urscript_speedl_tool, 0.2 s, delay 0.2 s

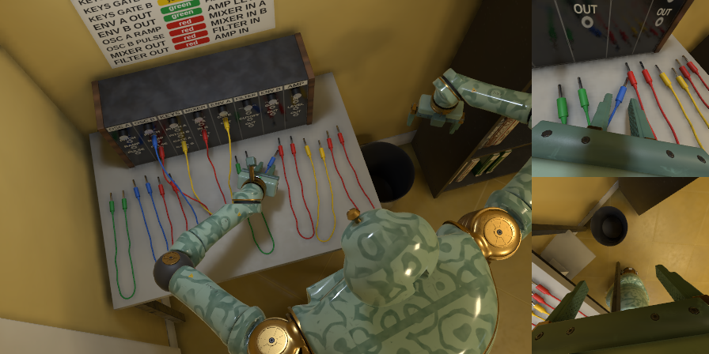R 403 1303 654, 1 100 0, 97 -1 -24, 110. L -76 1383 565, 22 64 74, 96 -2 -27, 27. Base. Camera 2227, -5 93 36, 100 6 0

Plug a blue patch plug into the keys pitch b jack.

speedl(in_tool([0.000, 0.000, 0.000, 0.00, 0.00, 0.00]), a=5) # right
rq_move(0) # right
speedl(in_tool([-0.013, 0.002, 0.053, 0.00, 0.00, 0.00]), a=5) # left
rq_move(191) # left
set_base([0.000, 0.000, 0.00])
